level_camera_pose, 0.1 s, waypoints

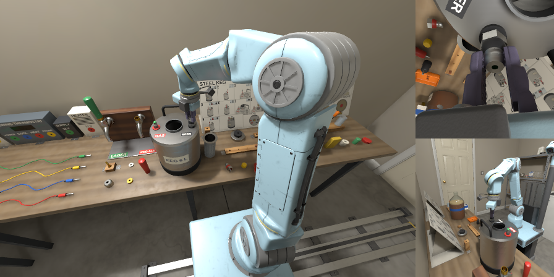R -61 364 448, 0 100 0, -77 1 64, 18. Camera 633, 0 73 68, 100 0 0
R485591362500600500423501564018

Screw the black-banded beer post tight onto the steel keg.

R484591361500600500458500591000
